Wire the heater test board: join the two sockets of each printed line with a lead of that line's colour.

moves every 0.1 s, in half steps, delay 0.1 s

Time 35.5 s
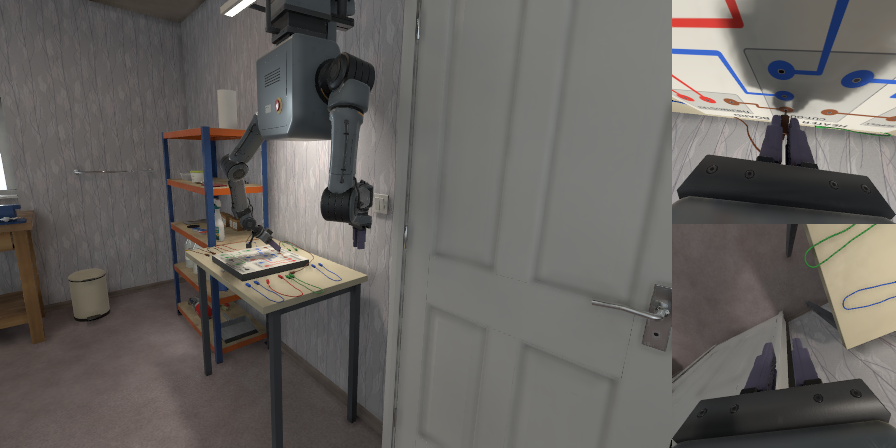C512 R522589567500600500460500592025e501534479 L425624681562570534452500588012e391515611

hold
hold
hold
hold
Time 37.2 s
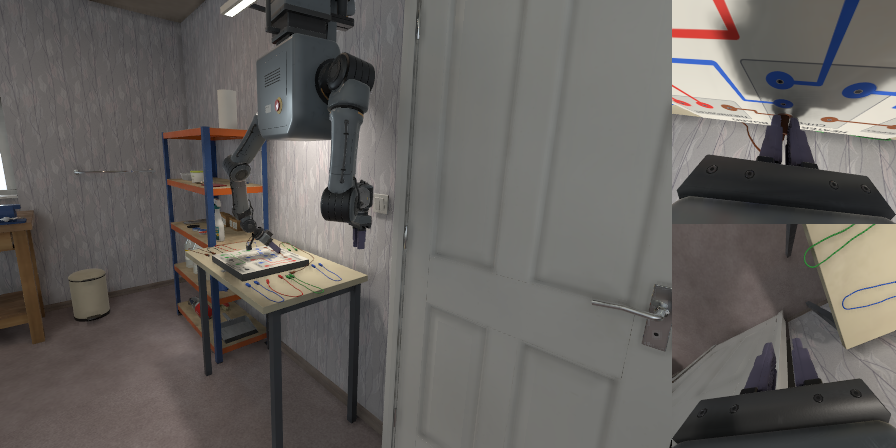C512 R522589567500600500460500592025e501534479 L425627681562570535451500587012e393516612

hold
L500508496
L502500500496500506500
L502498500
hold
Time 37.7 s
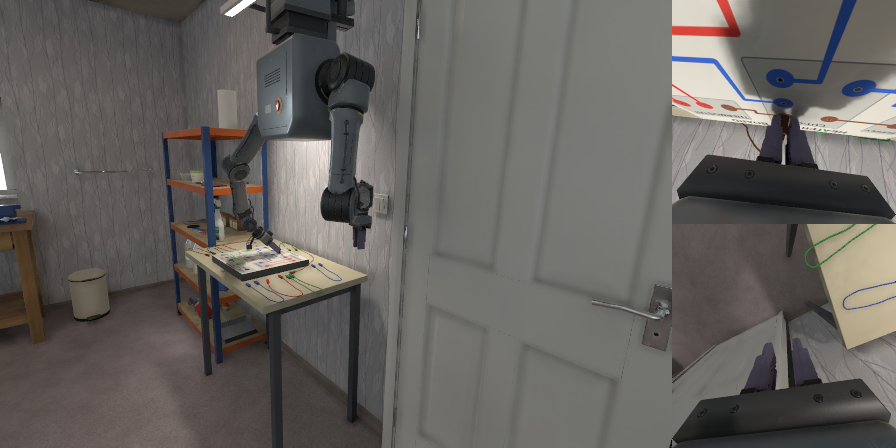C512 R522589567500600500460500592025e501534479 L425627681560572534451500587012e392516612

L500498500
hold
hold
L500498500500500498514
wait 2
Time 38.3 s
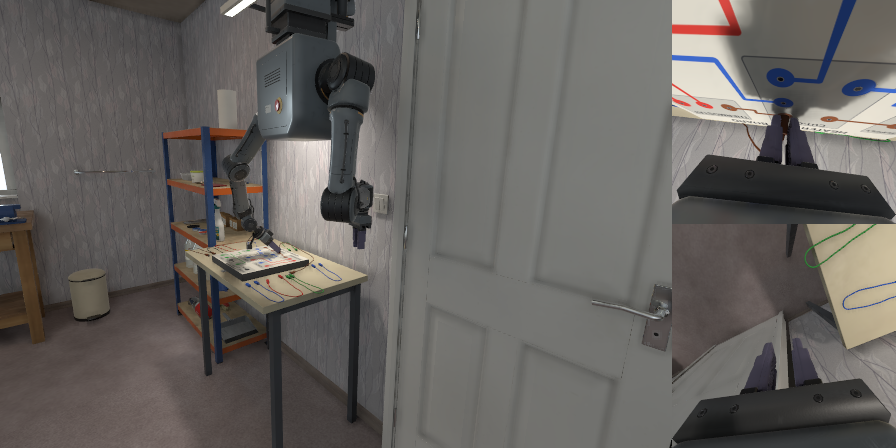C512 R522589567500600500460500592025e501534479 L425627681560572534451500587012e392516612

hold
hold
hold
L490484497502502504500
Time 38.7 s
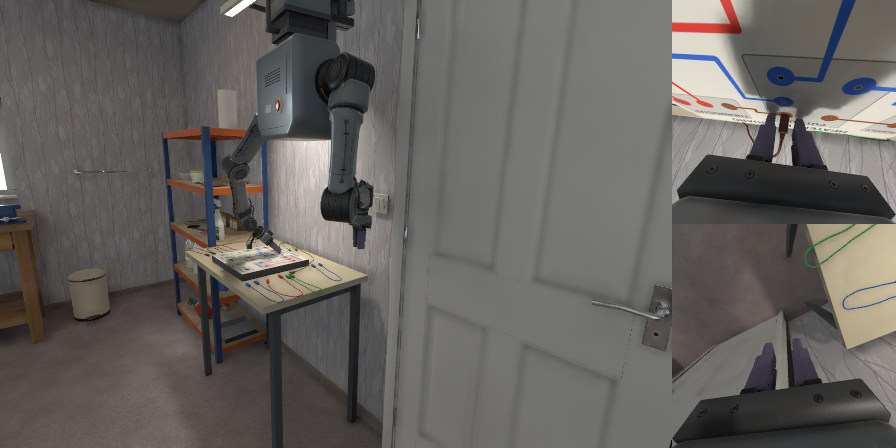C512 R522589567500600500460500592025e501534479 L425626681561572534451500587026e392516612

L474452494505502512500
L459426490505504522500
L458410494508506532500
L464412500508506538500
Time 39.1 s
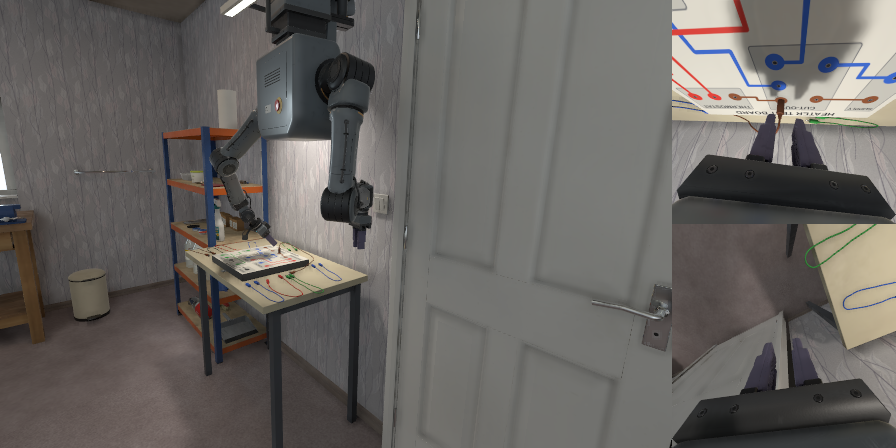C512 R522589566500600500460500592025e501534479 L418614679552578535454491588026e384509602

L472426502507508544500
L480458499501506550500
L486498497497504552500
L491524488491502551500
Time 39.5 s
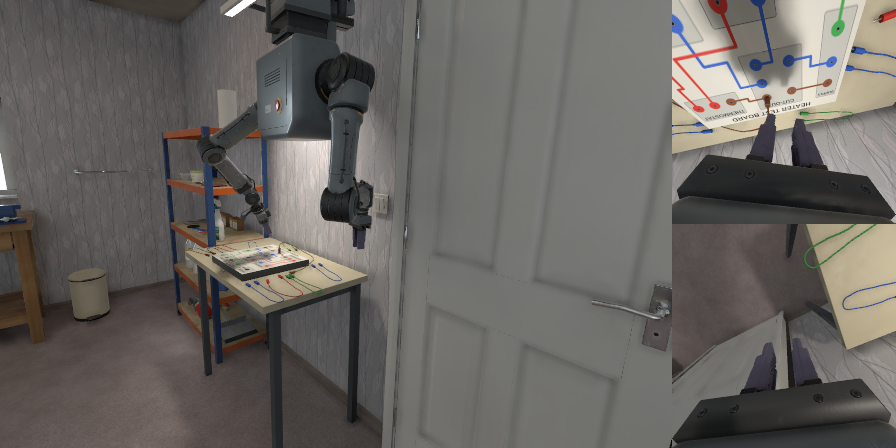C512 R522589567500600500460500592025e501534479 L412601679523591535465474590026e374498594

L499530478485496549500
L512520469481490547500
L528506458476484543500e548556527
L541492454476478537500e574580506
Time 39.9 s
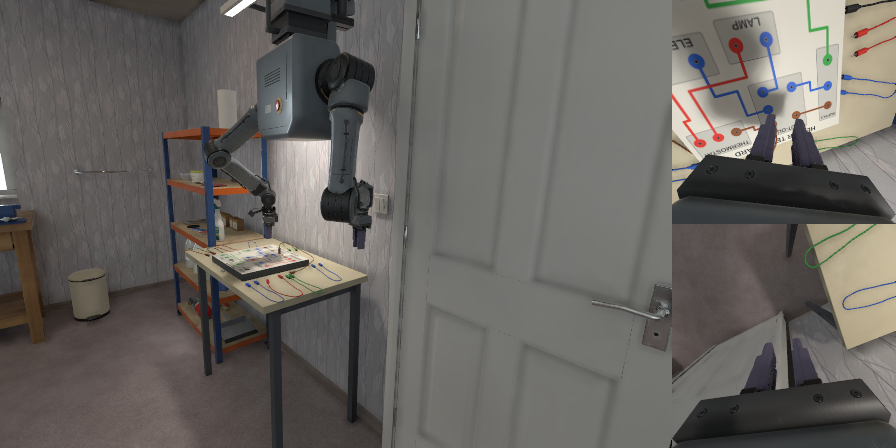C512 R522589567500600500460500592025e501534479 L413606673487596523470474592026e377502602

L551480451478476529500e609602478
L559476453479474523500e657618449
L571490446479472517500e688606433
L584508433479470511500e673572442
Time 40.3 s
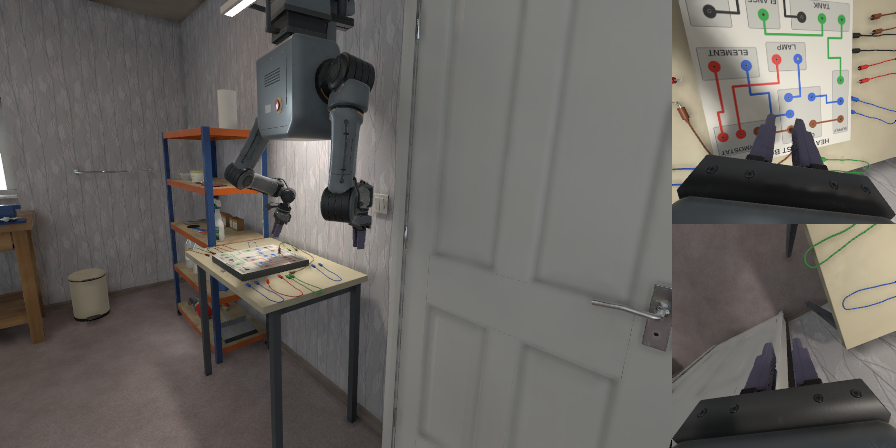C512 R522589567500600500460500592025e501534479 L423602665466594506460480589026e400523597

L586530429478470509500
L580546435480470505500
L575550442484472503500
L571550446486476501500
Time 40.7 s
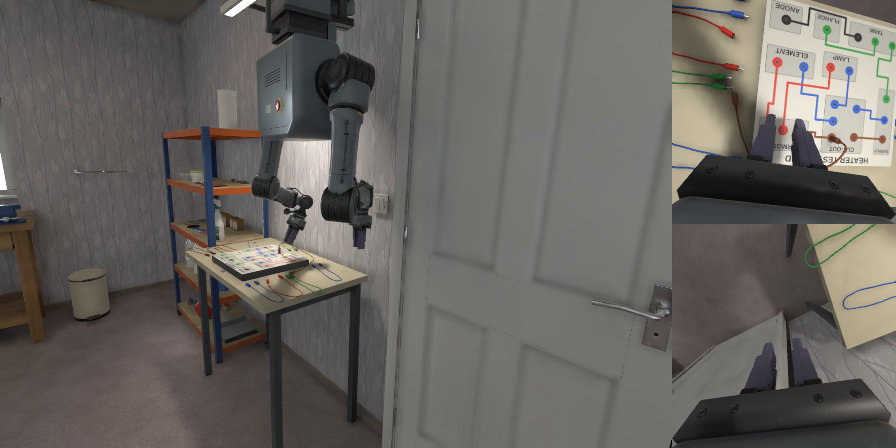C512 R522589567500600500460500592025e501534479 L443609649462590481439491579026e428533589

L557538455488482499500
L546522465492486498500
L533510474494488498500
L523500483496492498500
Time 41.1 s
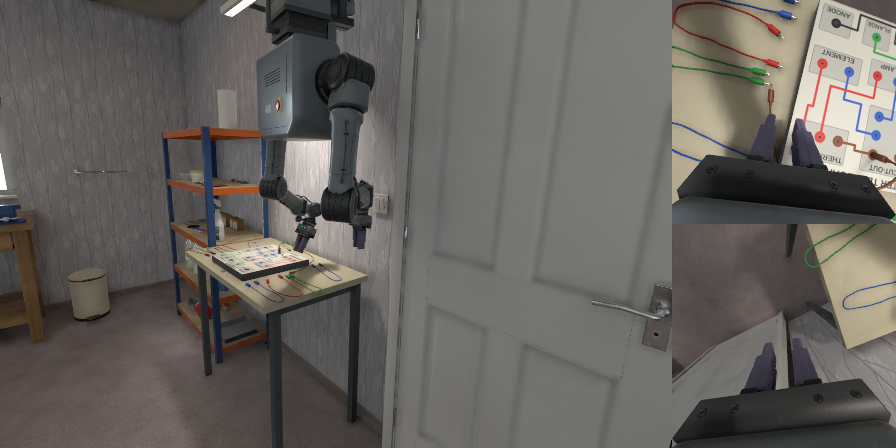C512 R522589567500600500460500592025e501534479 L455616639465588468429497571026e436534590

L517498487496494498500
L517498487496494498500
L512498493
hold
